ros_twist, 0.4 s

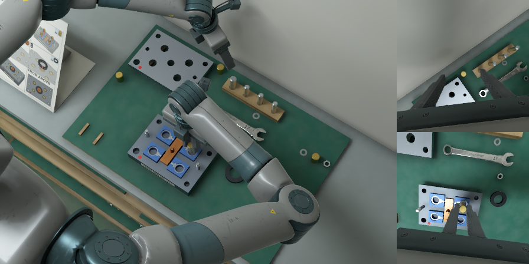R 494 -109 95, 0 0 -100, -1 -100 0, 19. L 753 -26 130, 21 -12 -97, -46 -89 2, 94. Base. Camera -10 -527 1658, 32 25 -92, 57 -82 -3

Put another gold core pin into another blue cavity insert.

right_twist: {linear: {x: 0.000, y: 0.000, z: 0.000}, angular: {x: 0.00, y: 0.00, z: 0.00}}
right_gripper: {position: 0.011}
left_twist: {linear: {x: 0.000, y: 0.002, z: -0.068}, angular: {x: -0.01, y: -0.01, z: -0.02}}
left_gripper: {position: 0.094}
cmd_vel: {linear: {x: 0.000, y: 0.000}, angular: {z: 0.000}}
